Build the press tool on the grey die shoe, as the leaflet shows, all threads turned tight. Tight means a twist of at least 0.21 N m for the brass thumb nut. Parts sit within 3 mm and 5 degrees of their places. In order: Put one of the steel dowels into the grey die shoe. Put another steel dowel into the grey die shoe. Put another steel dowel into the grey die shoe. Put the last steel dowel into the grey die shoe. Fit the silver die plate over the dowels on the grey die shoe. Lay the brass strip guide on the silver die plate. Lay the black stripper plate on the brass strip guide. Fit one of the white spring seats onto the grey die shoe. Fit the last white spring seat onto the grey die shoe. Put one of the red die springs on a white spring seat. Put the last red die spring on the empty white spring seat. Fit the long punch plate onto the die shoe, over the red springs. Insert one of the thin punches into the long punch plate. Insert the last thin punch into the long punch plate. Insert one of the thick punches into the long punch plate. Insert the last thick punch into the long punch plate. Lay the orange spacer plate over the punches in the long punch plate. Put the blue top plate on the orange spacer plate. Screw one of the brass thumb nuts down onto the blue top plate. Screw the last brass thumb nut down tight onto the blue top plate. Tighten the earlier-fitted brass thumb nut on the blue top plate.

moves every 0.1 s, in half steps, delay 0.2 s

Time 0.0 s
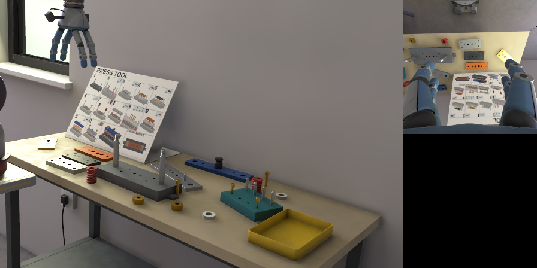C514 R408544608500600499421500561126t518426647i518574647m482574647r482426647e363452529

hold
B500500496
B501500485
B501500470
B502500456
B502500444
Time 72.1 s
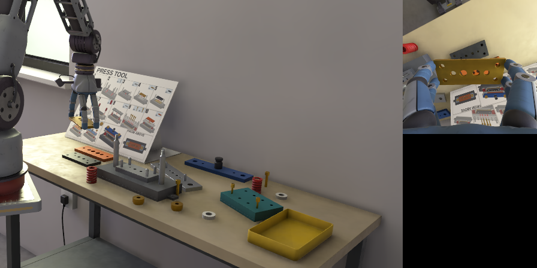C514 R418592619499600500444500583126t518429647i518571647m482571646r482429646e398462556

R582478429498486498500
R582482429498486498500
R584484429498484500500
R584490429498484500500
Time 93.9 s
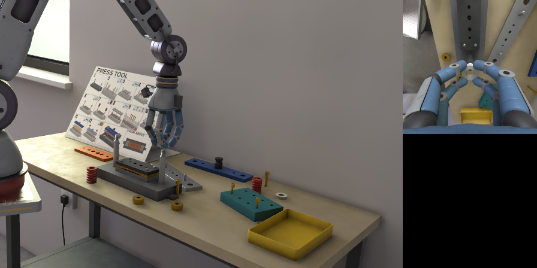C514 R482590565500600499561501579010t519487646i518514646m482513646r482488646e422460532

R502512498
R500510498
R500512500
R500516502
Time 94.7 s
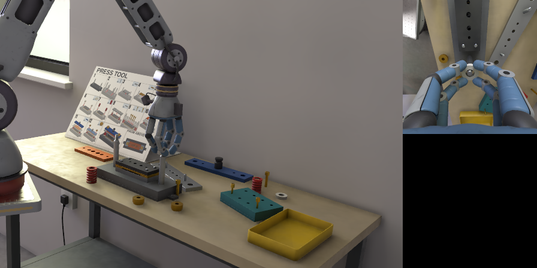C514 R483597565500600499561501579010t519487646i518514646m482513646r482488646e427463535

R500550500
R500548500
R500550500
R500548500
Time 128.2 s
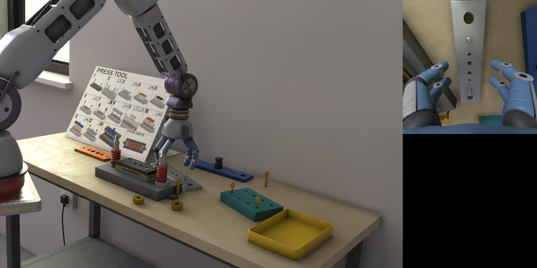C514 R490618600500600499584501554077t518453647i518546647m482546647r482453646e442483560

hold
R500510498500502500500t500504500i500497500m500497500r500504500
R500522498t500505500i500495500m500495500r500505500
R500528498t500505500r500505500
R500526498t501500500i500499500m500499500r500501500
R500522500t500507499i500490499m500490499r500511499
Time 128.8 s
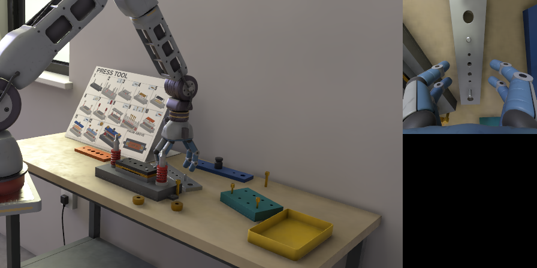C514 R490621600500600499585501553071t518457647i518544647m482544647r482456646e444485561

R500514500t500501500i500499500m500499500r500502500
Rt500505500i500493500m500493500r500507500
Rt500499500i500502500m500502500r500497500
Ri500502500m500502500r500498500
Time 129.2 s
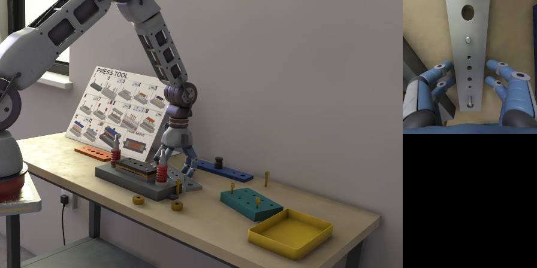C514 R490625600500600500585501553061t518461646i518538646m482538646r482462646e445486562

Ri500504500m500503500r500496500
R500502500t500502500i500499500m500499500r500502500
R500506500t500505500i500495500m500495500r500505500
R500508500i500495500
Rt500505500i500495500
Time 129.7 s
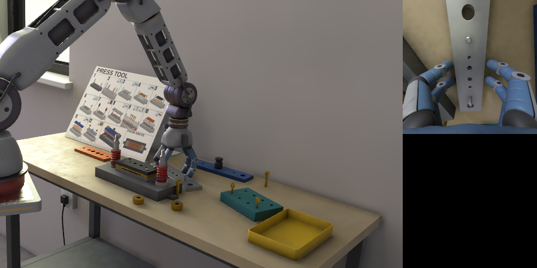C514 R490625600500600500585500553062t519461646i518539646m482539646r482461646e445486562

Rt500500501i500495500m500495500r500505500
Rm500495500
Rt500499500i500495500
Ri500495500m500495500r500500501
Rt500506499i500493499m500493499r500507499
Rt500520496i500476494m500475494r500526494
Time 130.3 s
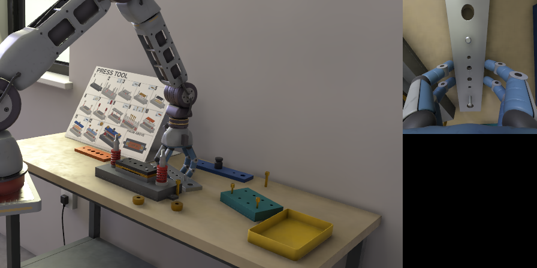C514 R490625600500600500585500553051t519465647i518533646m482533646r482465646e445486562

Rt500531490i500460484m500460484r500542485
Rt500533488i500455480m500455480r500546481
Rr500544481
R500504500
R498500500
R498492500
R498482500
R498454498500494500500
R495428495500488500500
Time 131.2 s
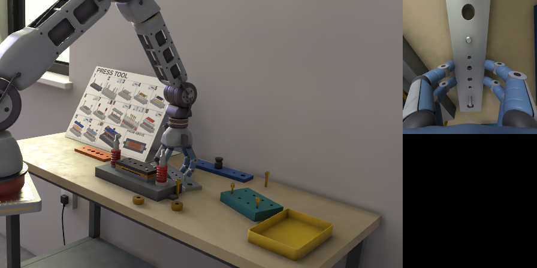C514 R489624600500600499585501553049t519467646i518532646m482532646r482467646e445485562

R484402489500484500500
R473396480500482500500
R460396467500480500500
R449408459500480500500
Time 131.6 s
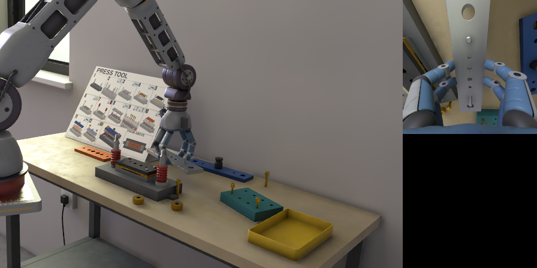C514 R486606597500600500578500562049t519467646i518532646m482532646r482467646e435474554

R437420450500480500500
R429434445500480502500
R428456443498482502500
R433478446498484502500
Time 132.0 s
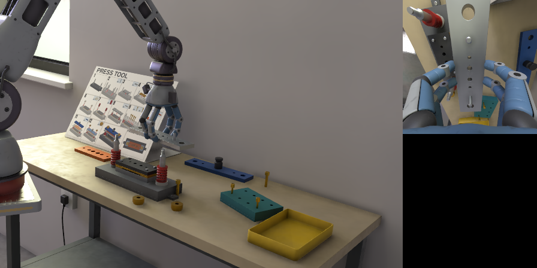C514 R474589587500600500568500573049t519467646i518532646m482532646r482467646e420462541

R452506464500488500500
R477522483500492500500
R493518496
R498504498
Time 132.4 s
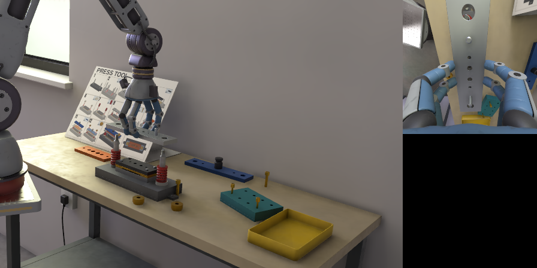C514 R464589580500600500561500579049t519467646i518532646m482532646r482467646e412458535

R500498500
hold
hold
hold
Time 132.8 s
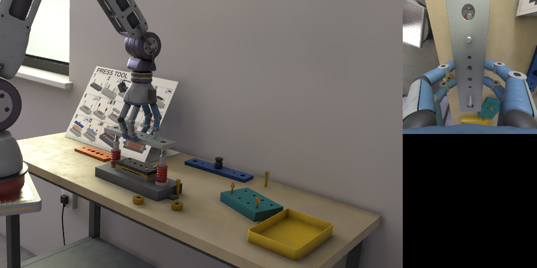C514 R464590579500600499561500579049t519467646i518532646m482532646r482467646e413458536

R502500500
R502504500502500500500
R502506500
R500504500
R500506500
R500508500
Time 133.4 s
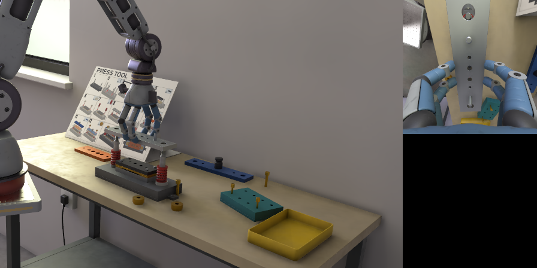C514 R464591579500600500561500579049t519467646i518532646m482532646r482467646e414459537

R500510500
R500510500
R500516500
R500522500
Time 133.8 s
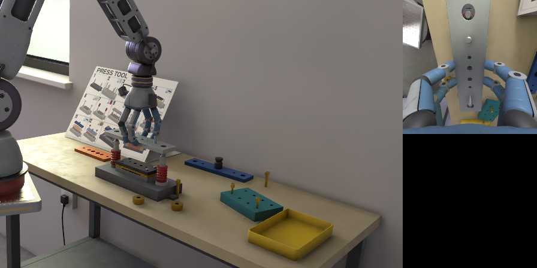C514 R464593579500600500561500579049t519467646i518532646m482532646r482467646e415460538

R500520500
R500516500
R500522500
R500530500
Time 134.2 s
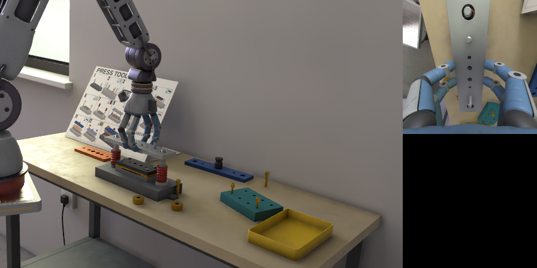C514 R464598579500600500561500579049t519467646i518532646m482532646r482467646e418461540

R500528500
R502518500
R502508500
R500502502
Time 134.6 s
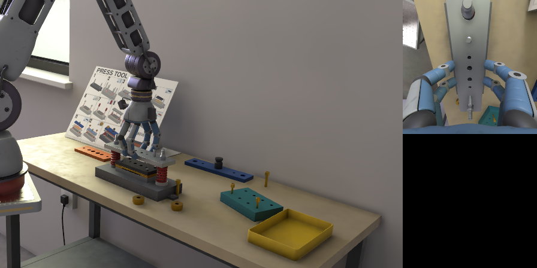C514 R464604579500600500561500579049t519467646i518532646m482532646r482467646e422463543

R500500502
hold
R500502500t500524493i500465488m500465488r500534489
Rt500508499i500487498m500487498r500512498
R500500502t500499500i500500501m500500501r500500501
Ri500501500m500501500r500499500
hold
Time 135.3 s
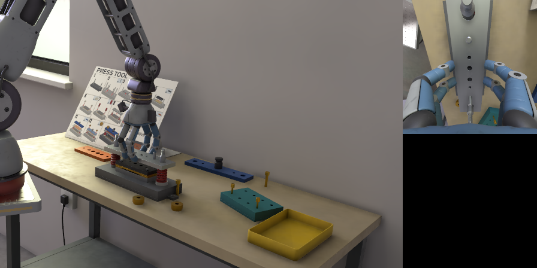C514 R464604580500600500561500579054t519464646i518534646m482534647r482464646e422463543

R500502500t500500499i500501499m500501499r500500499
R500498500t500498500i500502500m500502500r500499500
R500488500t500497500i500504500m500504500r500497500
R500480500t500497500i500503500m500503500
R500484500t500499500
Ri500501500m500502500
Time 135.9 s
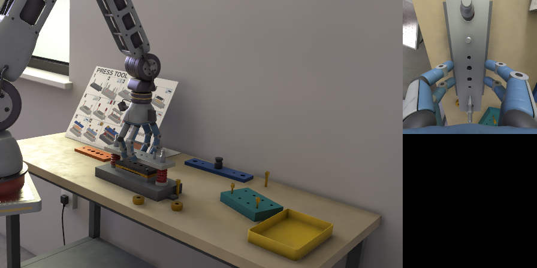C514 R464603580500600500561500579058t519462646i518537646m482536646r482462646e420463542

hold
Ri500501500
R500494498t500501501i500498501m500498501r500502501
R507470497t500505501i500495501m500494501r500505501
R517444495t500508500i500491500m500491500r500509500
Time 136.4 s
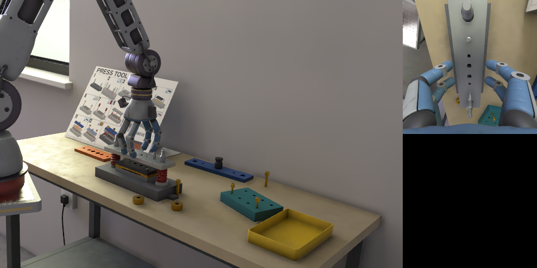C514 R464601579500600500561500579060t519462646i518538646m482538646r482461646e420462541

R542436486t500511500i500489500m500489500r500511500
R570442477t500511500i500488500m500488500r500512500
R589462471t500502500i500498500m500498500r500501500
R598482469t500509497i500487496m500486496r500513496
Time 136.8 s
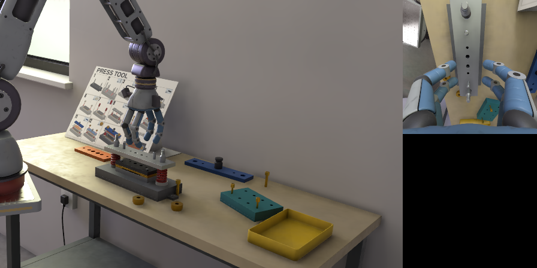C514 R472589577500600501561500579038t519473647i518527647m482527647r482472647e417460536

R602500468t500502500i500498500m500498500r500501500
R605510466t500504500i500496500m500497500r500504500
R602518468t500502500i500496500m500496500r500504500
R600524469t500514495i500480492m500479492r500520493
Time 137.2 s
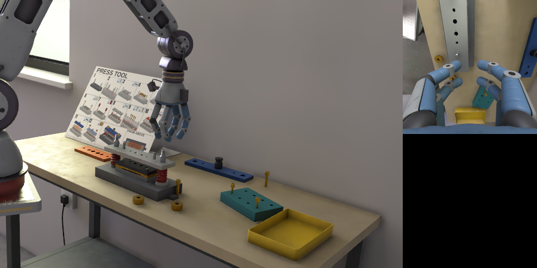C514 R494588570499600501561500579027t519478646i518521646m482521646r482477646e429464535

R600528469498500498500t500501501i500501501m500500501r500501501
R598534469t500497502m500506502
R596538468
R594544470
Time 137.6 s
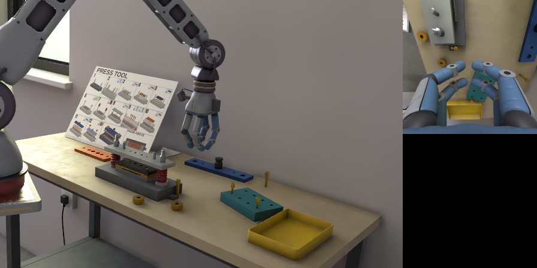C514 R512593564499600500561500579012t519484645i518513644m482512644r482487644e444473535

R585548474
R572550478498500500500
R546544485
R522534494
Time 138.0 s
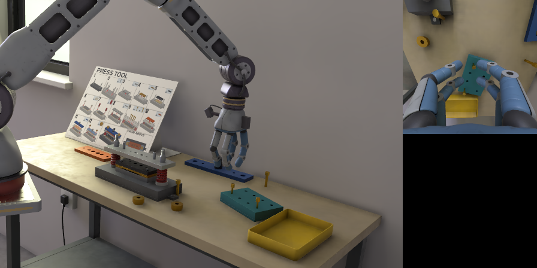C514 R532603557499600500561501579026t519479647i518521647m482521646r482480647e459485535

R506518499
hold
hold
hold
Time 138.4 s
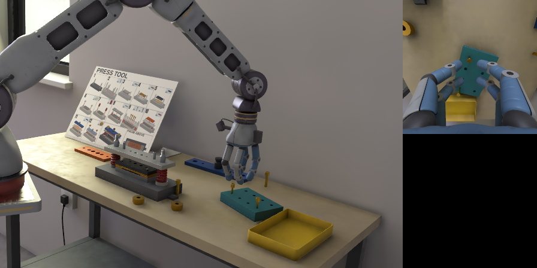C514 R535608557499600499561501579026t519479647i518521647m482521646r482480647e462489535

hold
R498510500t500504500i500496500m500497500r500504500
R498520500t500506500i500494500m500495500r500505500
R498528500t500506500r500506500
R500526500t500506500i500494500m500495500r500506500
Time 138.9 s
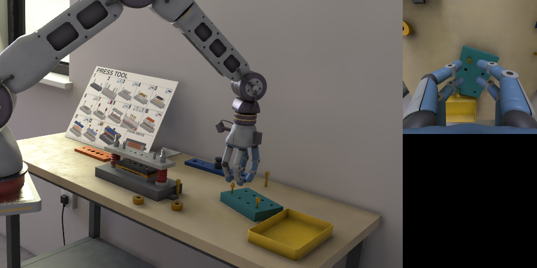C514 R535610557499600499561501579020t519482647i518519647m482519647r482482647e463489535

R500520500t500506500i500494500m500495500r500506500
R500512500t500506500i500494500m500495500r500506500
Rt500506500i500494500m500495500r500506500
Rt500500499i500499499m500495500r500506500
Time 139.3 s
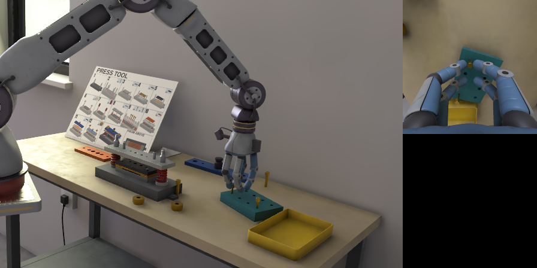C514 R535615556499600499561501579008t519489647i518513648m482513647r482489647e464491535

Rm500495500r500506500
Rm500495500
Rm500495500
Rt500505499i500494498m500495498r500505497
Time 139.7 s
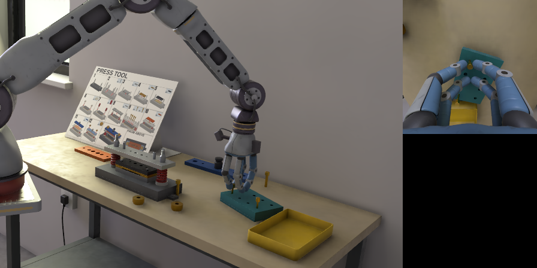C514 R535615556499600499561501579009t519488647i518513647m482509647r482494647e464491535

Ri500493498m500496497r500506497
Rm500496497
hold
Rt500504498
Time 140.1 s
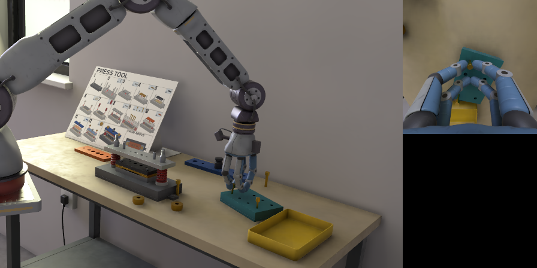C514 R535615556499600499561501579007t519489647i518512647m482508646r482495647e464491535

hold
hold
hold
R500498500
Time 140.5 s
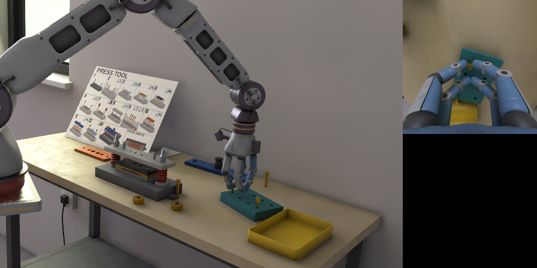C514 R535615556499600499561501579006t519489647i518512647m482508646r482495647e464491536

R500484500
R498468500
R494454501
R483450505
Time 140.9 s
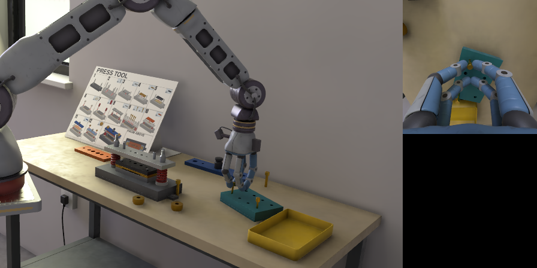C514 R535610556500600499561501579006t519489647i518512647m482508646r482495647e463489535

R458444516
R430444525
R411448529
R404458530
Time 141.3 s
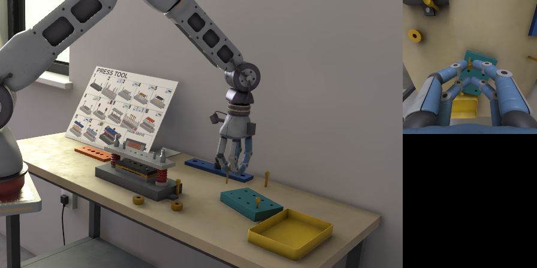C514 R527600560500600499561501579006t519489647i518512647m482508646r482495647e454480535

R402466533t500505498i500493497m500494498r500506497
R399470535i500492497r500507497
R399472535t500506498i500491497m500493497
R399476535r500507497
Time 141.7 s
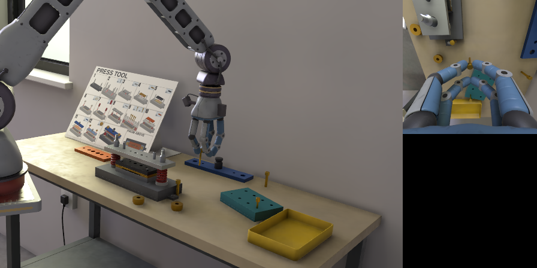C514 R503591567500600499561501579006t519489647i518512647m482508646r482495646e438469536

R398480532
R395482534
R397486534
R397492534
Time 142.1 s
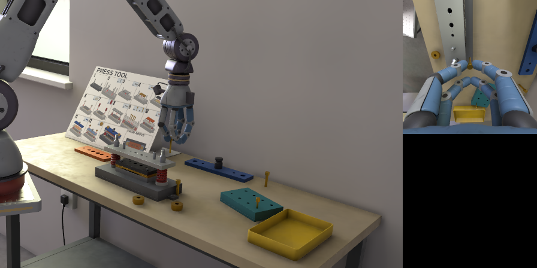C514 R484587574500600499561501579006t519490647i518512647m482508646r482495646e423462536

R404500532
R415508528
R445516518
R474518509
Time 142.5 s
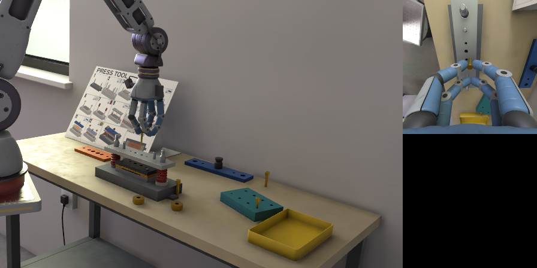C514 R462587581500600499561501579006t519490647i518512647m482507646r482495646e412458535

R493516503
R498510502
R500504502502500500500
hold
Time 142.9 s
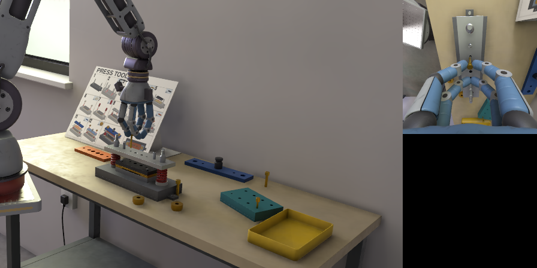C514 R461590581500600499561501579006t519490647i518512647m482508646r482495646e412458537

hold
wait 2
R502504500
R502510500
R500510500
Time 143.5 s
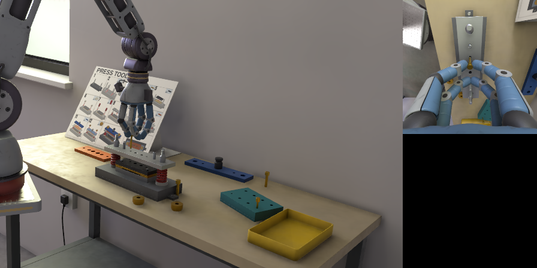C514 R461590582500600500561501579006t519490647i518512647m482508646r482495646e412459537

R500508500
R500508500
R500508500
hold
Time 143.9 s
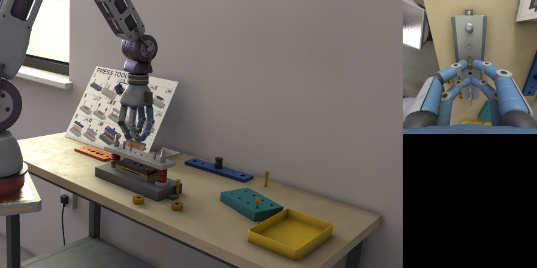C514 R461592582500600500561501579006t519490647i518512647m482508646r482495646e414459538

hold
hold
R500520502
R500538502
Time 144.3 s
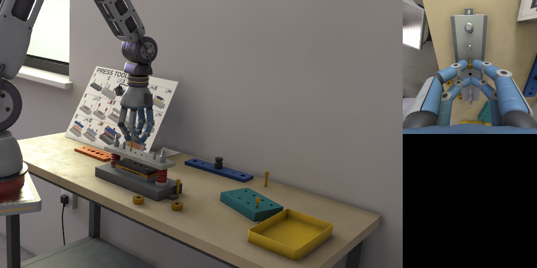C514 R461593582500600500561501579006t519490647i518512647m482508646r482495646e414459538

R498542502
R498530500
R500516500
hold
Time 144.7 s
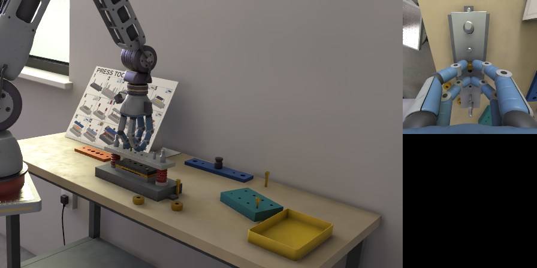C514 R460600582500600499561501579006t519490647i518512647m482508646r482495646e418462542

hold
Rt500503499i500496499m500497499r500504499
Rt500500499i500499500m500499500r500501500
R500498500t500499500i500501500m500501500r500499500
hold
Rt500499500i500501500m500501500r500499500
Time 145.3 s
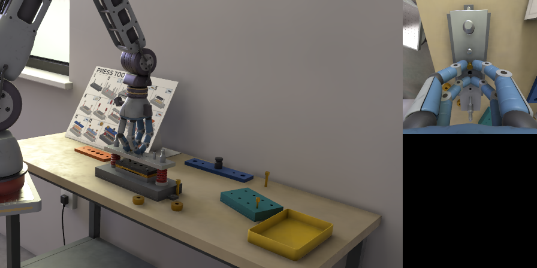C514 R460601582500600500561501579008t519488647i518512647m482508647r482495647e418462543

R500496500t500499500i500501500m500501500r500499500
R502474498t500495500i500505500m500505500r500495500
R511452496t500493500i500508500m500509500r500488500
R537444481t500492500i500509500m500511500r500486500
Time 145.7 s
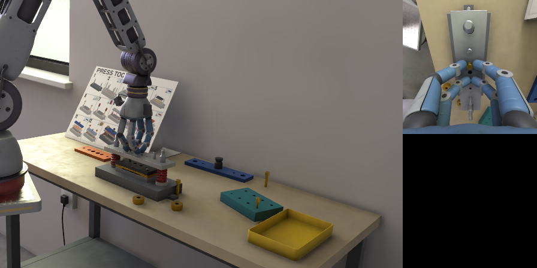C514 R461599582500600500561501579012t519486647i518514647m482510647r482493647e417461541

R562452466500498500500t500495500i500505500
R584466456500496500500
R595482452
R600494449498498500500
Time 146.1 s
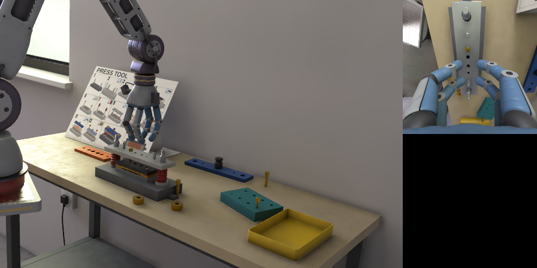C514 R470589577500600500560500580027t519479647i518521647m482520647r482480647e417459535

R598502448498496500500
R600508449
R600512449
R598514448498498498500
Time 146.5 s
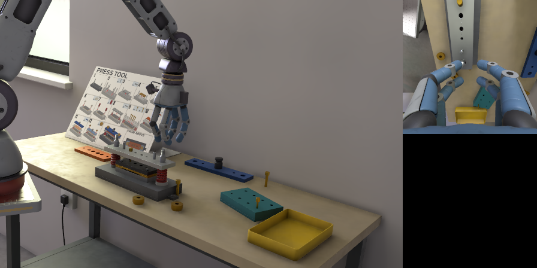C514 R491588566499600500558501581027t519479647i518521647m482521647r482479647e429463533

R598516448498496498500
R598518448
R598522450500496500500
R598524450
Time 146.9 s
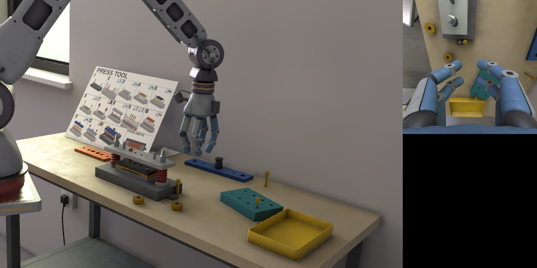C514 R512591555499600500557501582027t519479647i518521647m482521647r482479647e442471531

R598526450
R596530450498498498500
R593534451498496498500
R589538455500496498500
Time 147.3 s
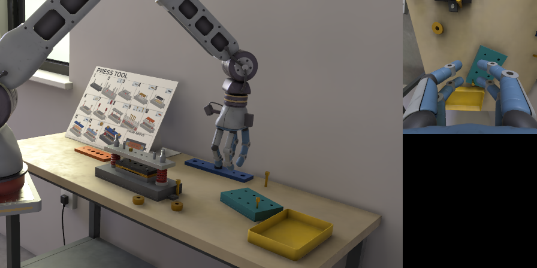C514 R532597545499600500555501583027t519479647i518521647m482521647r482479647e457482527

R577540460
R550538475500498498500
R523532488
R507518497
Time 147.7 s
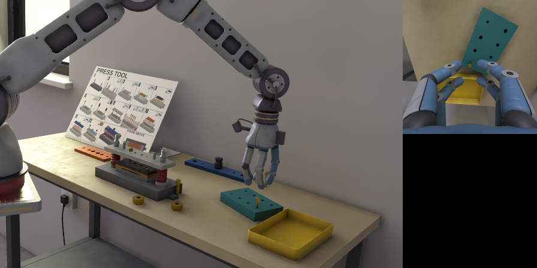C514 R549605536499600500553501585027t519479647i518521647m482521647r482479647e469494524

hold
R500498500
hold
hold
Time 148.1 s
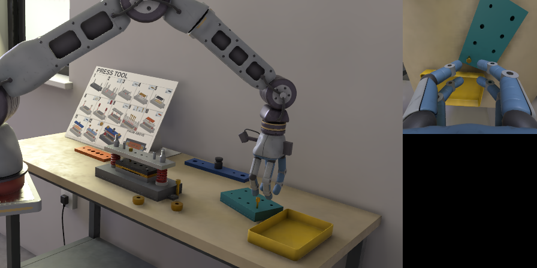C514 R551608535500600500553500585027t519479647i518521647m482521647r482479647e470495524

hold
R498510500t500503500i500497500m500498500r500503500
R498520500t500506500i500493500m500495500r500506500
R498528500t500506500
R498526498t500506499i500493499m500495500r500506499
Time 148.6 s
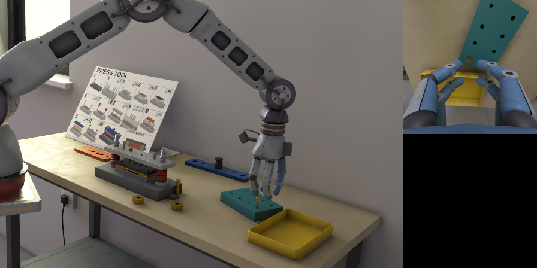C514 R551610535500600500553500585022t519481647i518519647m482519647r482481647e471496524

R500522498t500506499i500493499m500495500r500506499
R500514500t500506500i500494500m500495500r500506500
Ri500495500m500495500
Rt500499500i500500499m500495500r500505500
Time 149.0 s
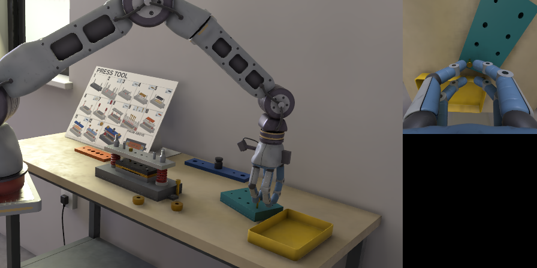C514 R551615535500600500553500585008t519488647i518512647m482513647r482489647e472498524

Ri500500499m500495500r500505500
Rm500495500r500506500
Rm500495500
Rt500505499i500494498m500495498r500504498
